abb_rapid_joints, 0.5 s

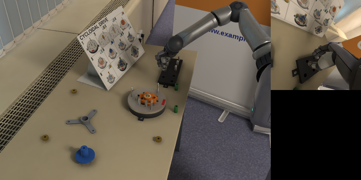R joints 134 48 31 104 74 69 -73, 529 -301 97, 0 0 -100, 57 -82 0, 23, tips 13 22 104, 20 57 105, 5 57 105, -8 33 55. Torso joints 755. Base. Camera 306 917 903, 22 -76 -61, -96 -28 0
MoveAbsJ [133.8,48.4,30.9,103.8,73.8,68.6,-73.1], vmax, fine, tool0;
g_MoveTo 23.0;
Set_thumb [12.7,21.6,104.3];
Set_index [19.6,57.2,104.8];
Set_middle [4.9,57.0,105.1];
Set_ring [-8.3,33.4,54.9];
Set_torso [754.6];
Set_base [0.0,0.0,0.0];

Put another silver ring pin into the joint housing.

MoveAbsJ [135.3,60.4,23.2,100.5,65.4,55.7,-88.9], vmax, fine, tool0;
g_MoveTo 22.8;
Set_thumb [12.9,21.3,104.0];
Set_index [19.5,57.3,104.8];
Set_middle [4.9,57.1,105.1];
Set_ring [-8.3,33.4,55.9];
